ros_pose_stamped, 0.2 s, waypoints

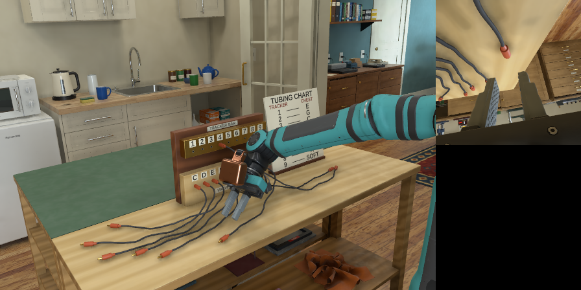R 458 -299 68, 56 49 -67, -66 75 0, 26. Base. Camera 610 638 568, -13 -95 -30, -99 14 -4
pose: {position: {x: 0.4584, y: -0.2987, z: 0.0679}, orientation: {x: -0.323, y: 0.855, z: 0.144, w: 0.380}}
gripper: {position: 0.0257}
base: {forward: 0.0000, left: 0.0000, turn_left: 0.000}

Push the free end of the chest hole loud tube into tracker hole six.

pose: {position: {x: 0.4589, y: -0.2977, z: 0.0615}, orientation: {x: -0.334, y: 0.851, z: 0.149, w: 0.378}}
base: {forward: 0.0000, left: 0.0001, turn_left: 0.000}
